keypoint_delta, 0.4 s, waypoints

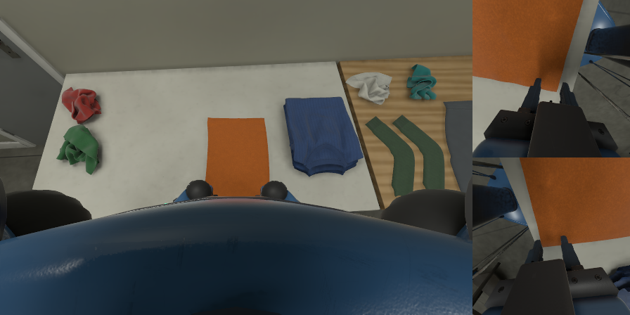R 113 838 125, 0 100 0, 1 0 100, 38. L -111 837 127, 0 100 0, -2 0 -100, 40. Base. Head 0 69. Camera 1700, 0 93 36, 100 0 0

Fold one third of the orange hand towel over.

R497525503500499497500501497 L495524507502500499502500499 B500500500
